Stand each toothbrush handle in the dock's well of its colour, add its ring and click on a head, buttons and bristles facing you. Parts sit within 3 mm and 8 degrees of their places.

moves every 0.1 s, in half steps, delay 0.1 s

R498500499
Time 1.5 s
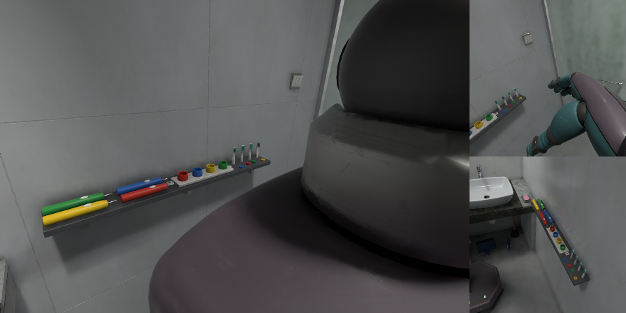C522 R588519369439558554551477583096t515488623i521606624m504606625r487607622l472604602e564422316

B501496500
B505486500
B509472500
B514458500
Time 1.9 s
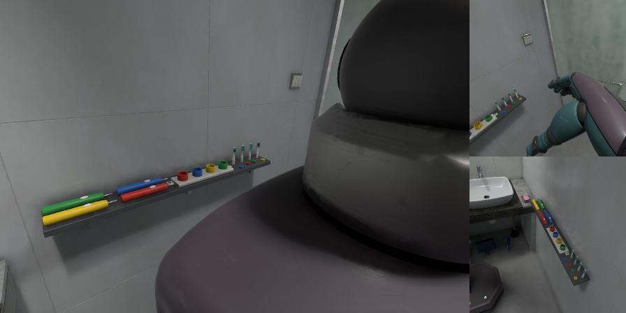C522 R589518371439558554551476583096t515488623i521606624m504606625r487607622l472604602e565422317

B517447500
B519441500
B519440500
B518443500
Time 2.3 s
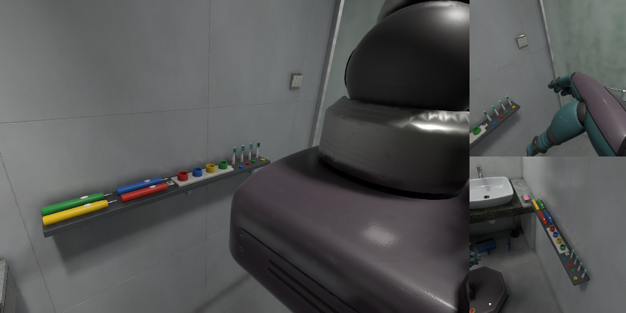C522 R601519393439558554551477583096t515488623i521606624m504606625r487607622l472604602e576422336

B516449500
B513458500
B510470500
B505484500
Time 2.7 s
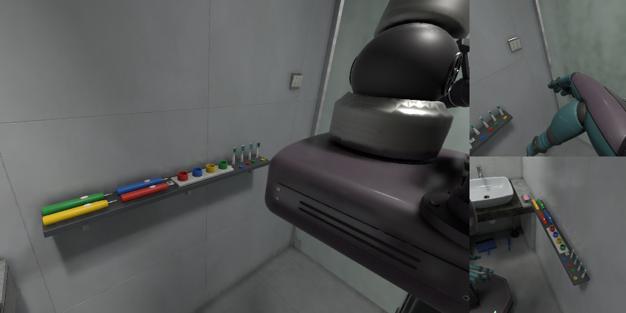C522 R611519412439558554551477583096t515488623i521606624m504606625r487607622l472604602e587422356

hold
hold
hold
hold
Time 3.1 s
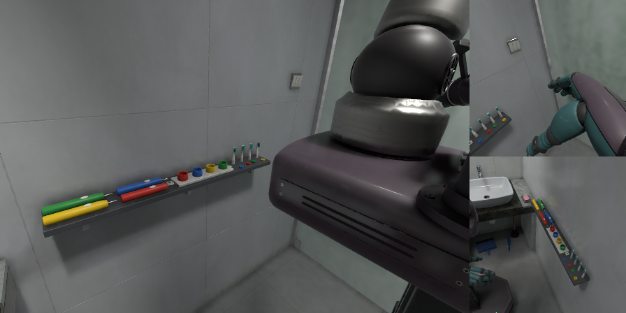C522 R612519413439558554551477583096t515488623i521606624m504606625r487607622l472604602e589421359

hold
hold
hold
hold
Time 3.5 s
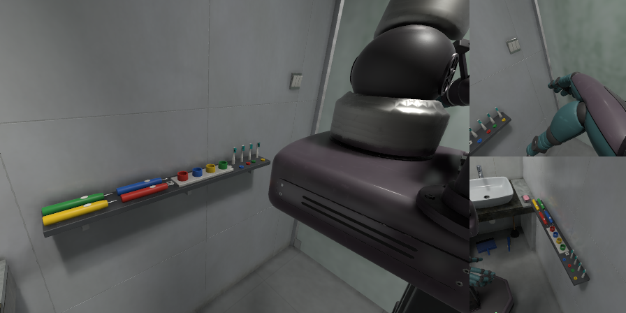C522 R612519414439558554551477583096t515488623i521606624m504606625r487607622l472604602e589422359

hold
Rr500498500
Ri501500500m501500500r500475500l501490505
Ri502500500m502500500r501445484l504460505
Ri502500500r502442458l507438483
Rr502464448l506450456
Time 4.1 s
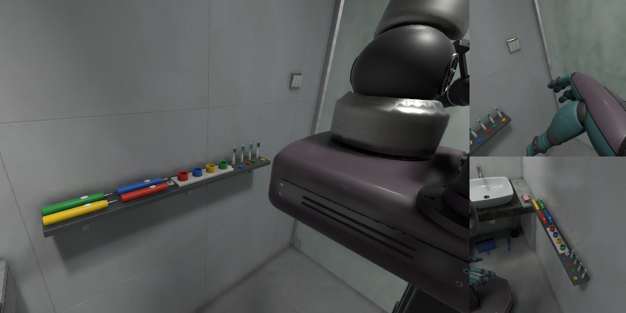C522 R612519413439558554551477583096t515488623i522605624m505606625r488576620l473588609e589422360

Rr501489463l503478457
Rr501499485l500499478
Rl500500494
Rr500500499l501500498
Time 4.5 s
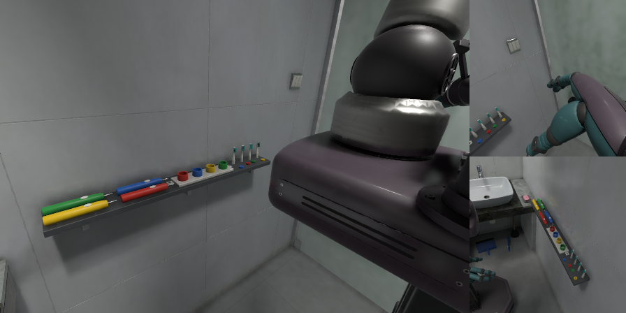C522 R612519413439558554551477583096t515488623i523606624m506606625r490540567l479539564e589422360

R495502502497498501500l501500498
R487510508495496502500
R472520513490490503500l500500498
R457532521483484505500
R442542526476478507500
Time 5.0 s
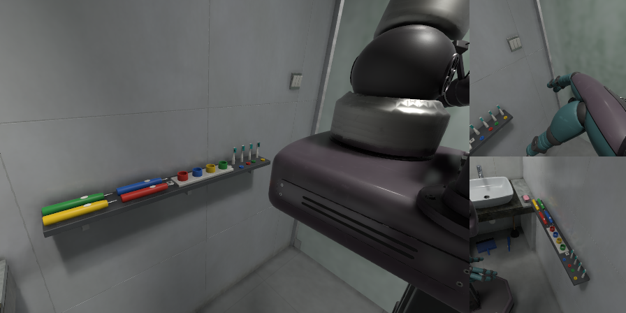C522 R610520414437559551549480585096t515488623i523606624m506606625r490540566l479539561e589422360

R427552532470474507500
R413562531465470505500
R400570531460466501500
R393578526455464497500e471512547
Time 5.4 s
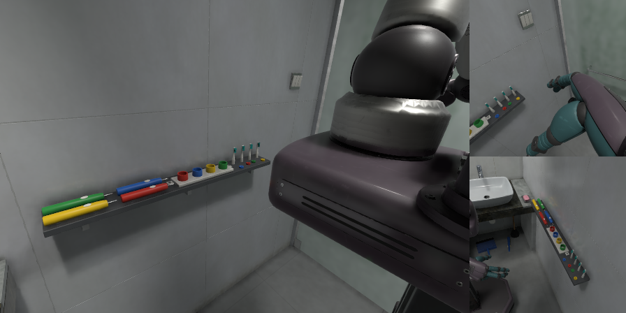C522 R599529419429563531537496593096t515488623i523606624m506606625r490540566l479538560e587423366

R386582524453460490500e466514549
R383586518453458483500e458514553
R380586515455456476500e448516558
R379586513460456469500e437518559
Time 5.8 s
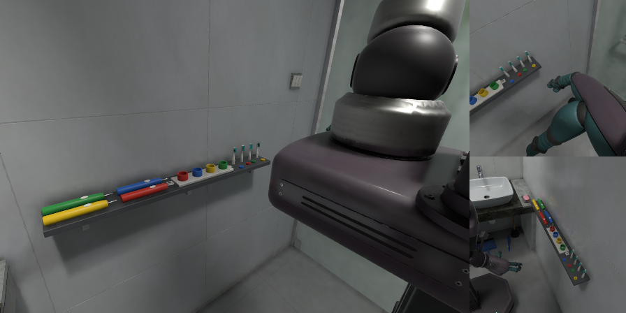C522 R579544422428569495515522597096t515488623i523606624m506606625r490540566l479538560e582426375

R380584511466456463500e430520556
R381580513475454457500e420522553
R379576519484454454500e413522548
R375568524495454454500e406524544
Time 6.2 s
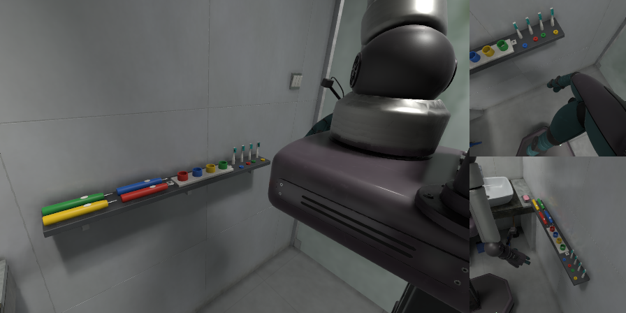C522 R559559423449577462496542591096t515488623i523606624m506606625r490540566l479538560e570430386

R365560529507456456500e401524535
R354552529518456460500e395524527
R341544531528456468500e394524518
R328534525534456476500e395526510
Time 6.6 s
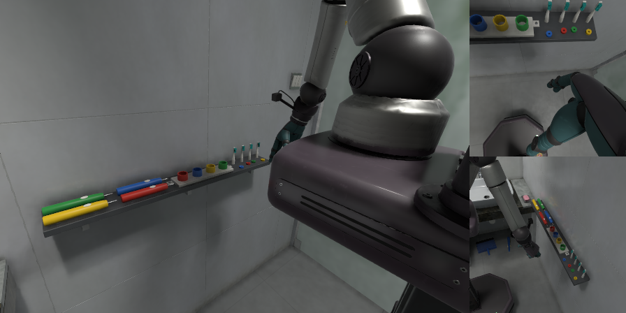C522 R538571428483586453483545588096t515488623i523606624m506606625r490540566l479538560e554434393

R316524516539458486500
R306514502539460497500
R303508488539462505500
R304502474535464510500e409524483
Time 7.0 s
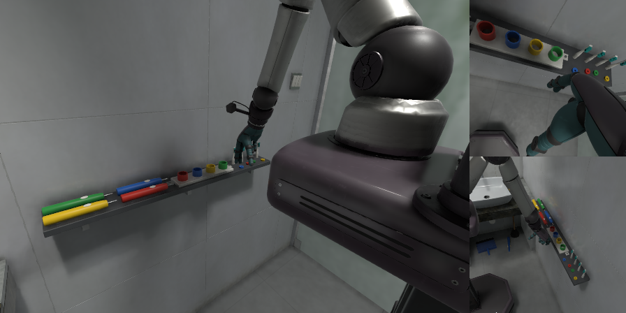C522 R508576433503595470464529589096t515488623i523606624m506606625r490540566l479538560e535438394

R311496459533466516500e412524478
R321490448527468520500e420520474
R340488437524470523500e434520477
R359486436517474523500e444518478
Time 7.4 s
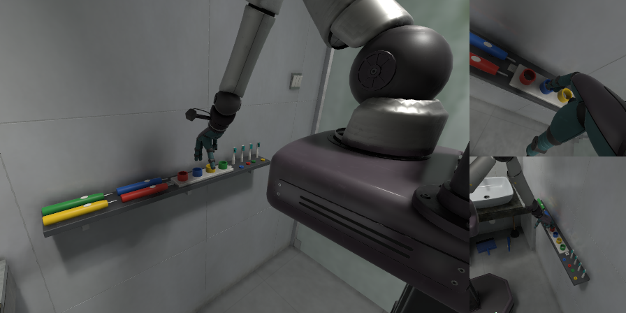C522 R474577428501600490445509583096t515488623i523606624m506606625r490540566l479538560e520442390

R382486438514478522500
R407486444509484518500
R433488455508488513500
R459492471505492510500e482506490
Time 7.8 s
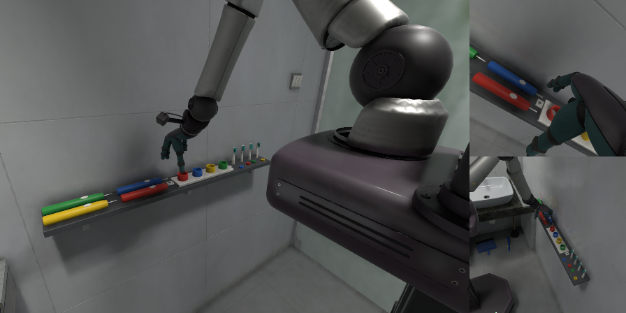C522 R451574418489599499433494574096t515488623i523606624m506606625r490540566l479538560e511445386

R482496485
hold
hold
hold
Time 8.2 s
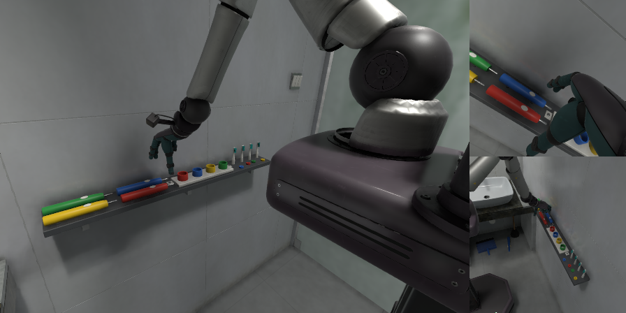C522 R445573414485599500431489572096t515488623i523606624m506606625r490540566l479538560e509446385

hold
hold
R504498499
hold
R504496499
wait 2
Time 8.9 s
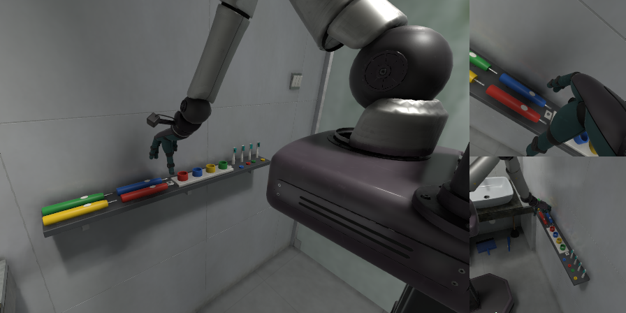C522 R445573415485599500431489572096t515488623i523606624m506606625r490540566l479538560e509445385

hold
R495508496503500503500t500509501i500487501m500491500
R488520492509502505500t500512501i500485501m500488500
R474538484513506511500t500514501i500487500m500488500
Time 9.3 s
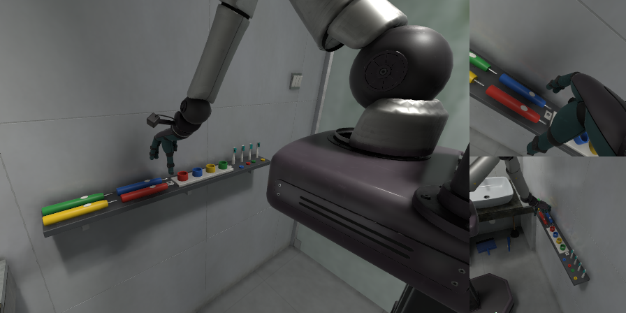C522 R445574414484599501431488572091t515493624i523597626m506601625r490540566l479538560e509446385

R464552481518508515500t500512500i501489500m500488500
R459560479521508518500t500512500i501488500m500488500
R461558478522508516500t500512500i500488500m500488500
R468546482519506513500t500511500i500488500m500488500
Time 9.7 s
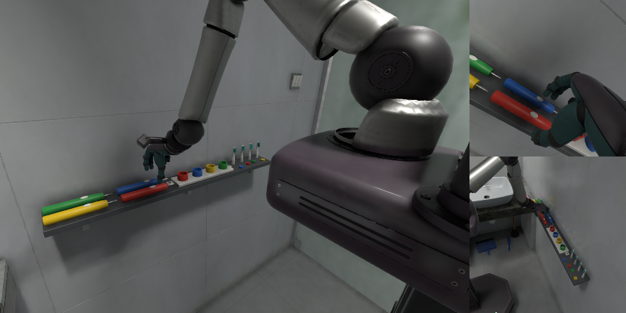C522 R438583412476596512436475572059t515509624i524581625m506585625r490540566l479538560e500455385

R479532486514504509500t500510500i500495500m501488500
R489516494t500508500i500496500m501495500
Rt500502500m500496500
Rt500499500i500499500m500499500
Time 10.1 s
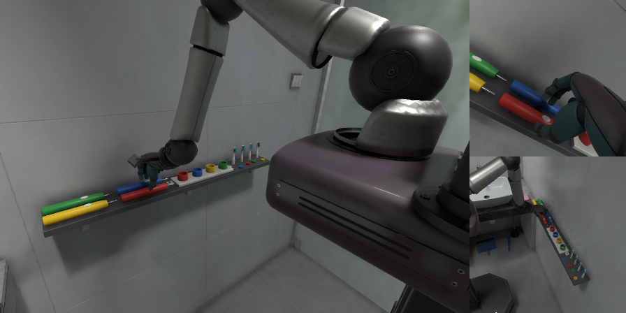C522 R434588410472594520439466572037t515521625i524573625m507573625r490540566l479538560e492465383

Rt500503499i500497499m500496499r500500499l500501499
R503498499t500501500i500499500m500499500r500501500
Rt500504500i500498500m500498500r500500499
Rt500500501i500501500m500501500r500500501
Ri500501500m500501500
R502498501t500499500
hold
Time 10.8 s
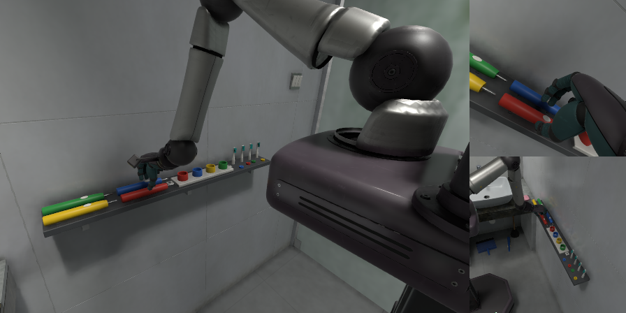C522 R433588410472594520439466572034t515522625i524571625m507571625r490540566l478539559e492465383

hold
R498514506499500502500t500504499i500499500m500499500r500500499
R496532511t500509498i500497499m500497499r500500498l501500499
R493544514t500503500i500499500m500499500r500500499l501500500
R493544514t500506499i499497500m500497499r500500499l500500499
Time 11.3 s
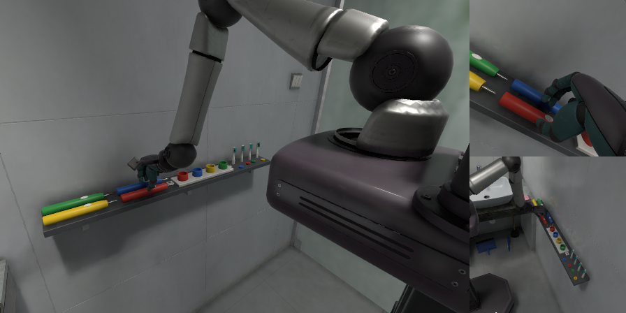C522 R433592411471594520439466572027t515528623i524569625m506570625r490540565l479539559e492468384

R493538513t500496501i500502501m500501501r500500501l500500501
R497532509i500500501m500500501
R500520506t500496501
R501508503i500499500
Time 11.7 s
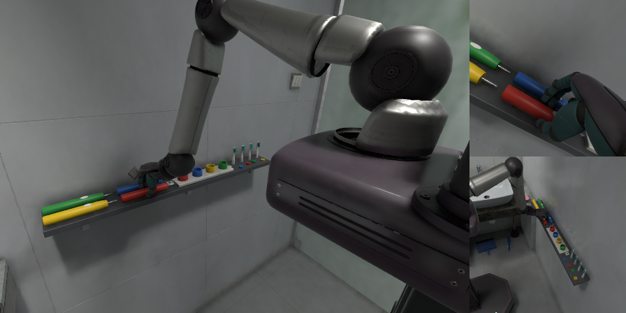C522 R431598413471594520439466572029t515525624i524570626m507570626r490540566l479539560e490475386

hold
hold
Rt499504500i500494499m500494499
Ri500494500m500494500
Ri500495500m500495500
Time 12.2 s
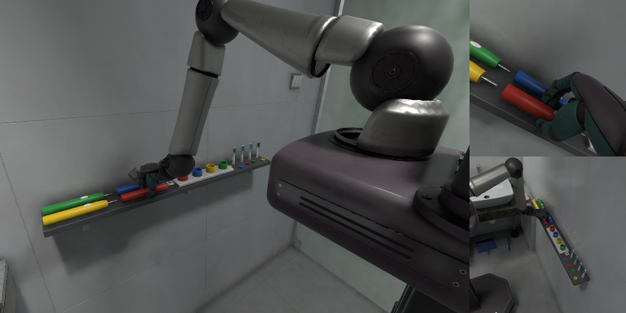C522 R431599413471594520439466572026t515527624i524568626m507568625r490540566l479539560e490476386

Rt500505499i500498499m500498499
Rt501514496i499494498m499494497r500500497l500500498
Rt502523492i498490496m499490495
Rt502523492i498489496m499489495r500500497l501500497
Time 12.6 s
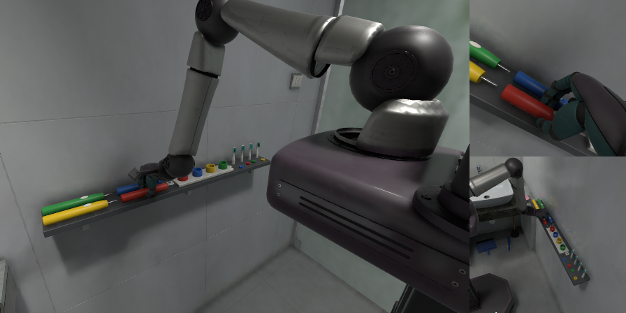C522 R431599414471594520439466572022t515528624i524566625m506566625r490540565l479539559e490476386

Rt502523492i499487496m500488495r500500497
Rr500500497l501501498
Rr500500497l500500498
Rr500500497l500500498
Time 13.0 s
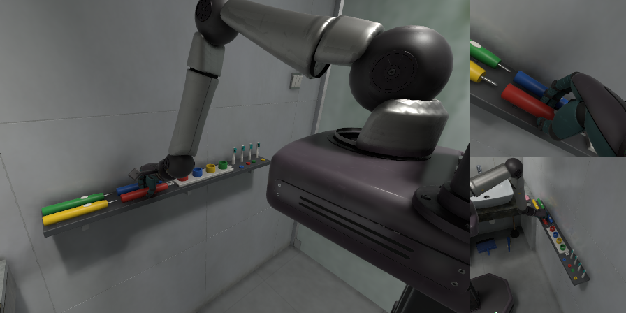C522 R431599414471594520439466572021t515529624i524565625m507565625r490540562l479540556e490476386

hold
R503490497r500501497l500501498
R506472496
R510452495506496500500
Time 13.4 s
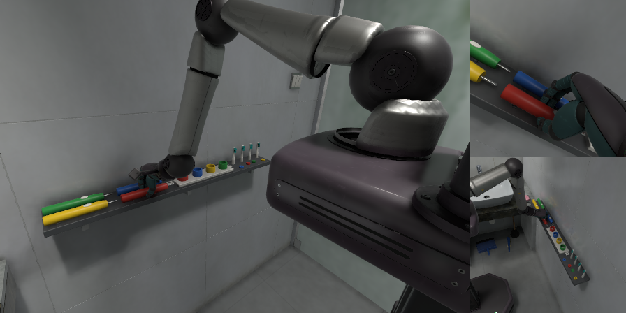C522 R431598413471594520439466572021t516529624i524565625m507565625r490540558l478540553e490476386

R518436498517490500500r500501499l500501498
R522438503526482498500
R525450509533476497500
R523466514537474496500r499501499
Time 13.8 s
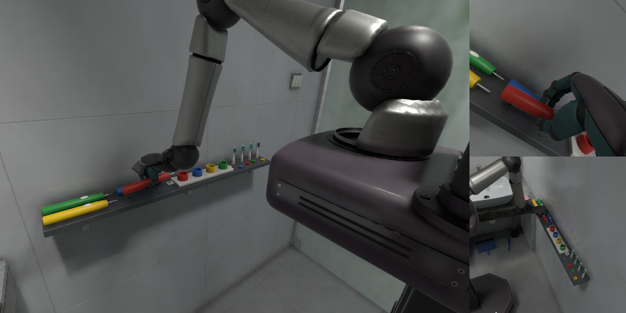C522 R433589414470591528434459564021t515529624i525565625m507565625r490541557l478542551e491468384

R522476516539474497500
R521480518539474497500
R521482518539474497500
R522482516538472494500
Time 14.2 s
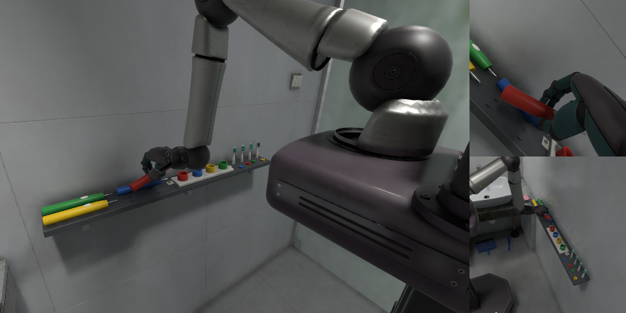C522 R437584417467584543425449542021t515529624i525565625m507565625r490542556l478542551e490467382

R522484516538472494500
R522482516539472497500
R521484518539474497500
R523484519539474497500
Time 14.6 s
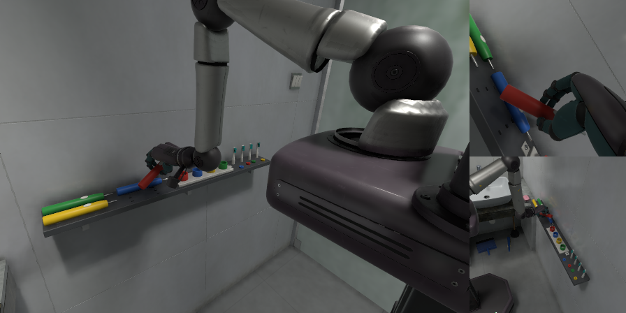C522 R440581420461573556418445516021t515529624i525565625m507565625r490542556l478542551e489469381

R522484521539474497500
R522482521539474497500
R521484520539474497500t503523492r500501500
R521484518537474496500
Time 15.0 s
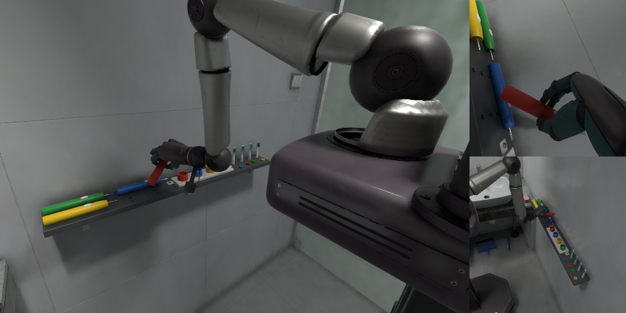C522 R443578424453560565416446490021t515529624i525565625m507565625r490542556l478542551e487473381

R523484519537474496500
R523486519537474496500
R524486521539474497500
R522486522539472497500
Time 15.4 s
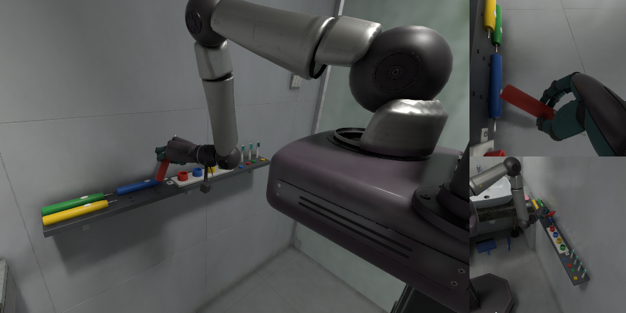C522 R446575428444546569418454465021t516529624i525565625m507565625r490543556l478542551e486477381

R524488523540472495500
R524488523540474495500
R526492524539474497500
R525492526539474497500
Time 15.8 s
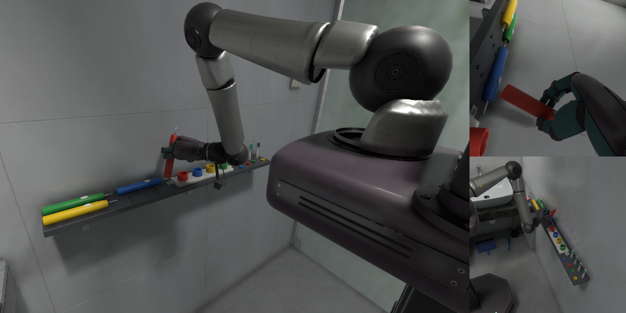C522 R449572431434532568425467443021t516529624i525565625m507565625r490543556l478542551e485482382

R527496526539474497500
R528496529539474497500
R530502530537474496500
R530504530535476495500
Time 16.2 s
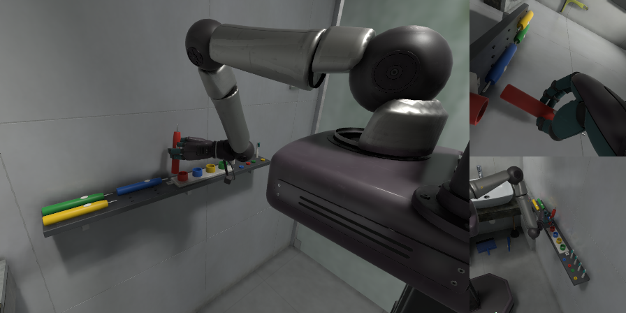C522 R453571436424518563435485426021t516529624i525565625m507565625r490543556l478542551e485489384

R527506526529480497500
R521506518520486498500
hold
R505500504504498499500
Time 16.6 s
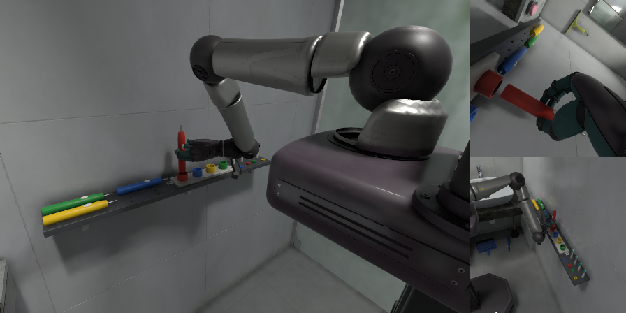C522 R457572440418510556444499417021t516529624i525565625m507565625r490543556l478542551e487496387

hold
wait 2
R501504498500498500500
R501512498500496500500
R501524498
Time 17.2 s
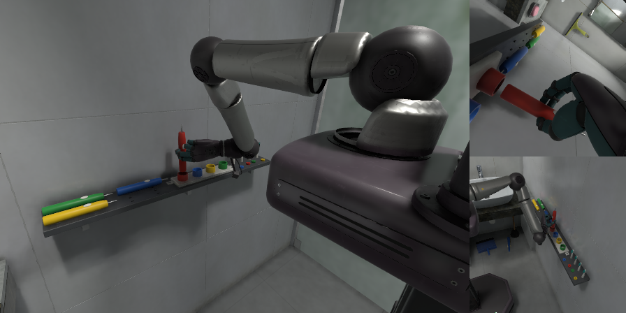C522 R457573440417510555444500417021t516529624i525565625m507565625r490543556l478542551e487497387

R503530499
R503532499
R503528499
R503522499
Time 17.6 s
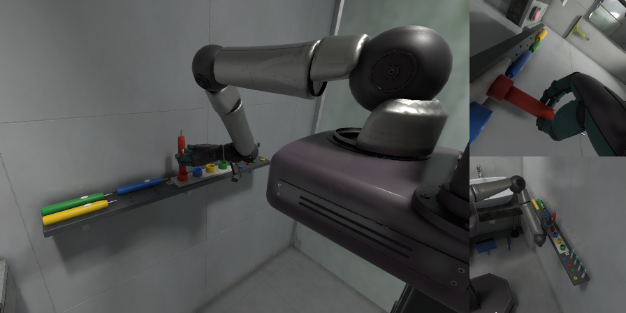C522 R457578440416510554446500416021t516529624i525565625m507565625r490543556l478542551e488501388

R503516499
hold
hold
hold
